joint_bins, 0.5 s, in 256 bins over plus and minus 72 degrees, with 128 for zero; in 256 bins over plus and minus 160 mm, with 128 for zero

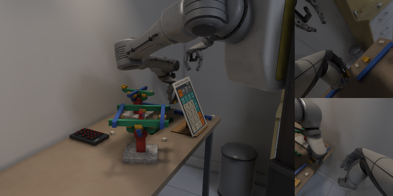R joints 46 45 -38 101 53 -70 17, 717 -202 999, 2 -1 -100, 83 55 1, 31, tips 15 27 134, 25 74 135, 7 74 136, -11 43 71. L joints 64 24 -77 76 72 -40 -5, 688 -61 844, 0 1 -100, -36 93 0, 19, tips 15 -32 134, 25 -67 135, 7 -66 136, -12 -46 61. Torso joints 790. Base. Camera -507 711 1288, 85 -44 -29, -46 -89 0

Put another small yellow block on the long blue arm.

111 121 119 139 107 135 133 78 128 128 128 128 128 128 128 128 128 128 128 128 127 156 132 166 115 121 154 11 127 129 129 128 128 128 128 128 128 128 128 128 129 128 128 128
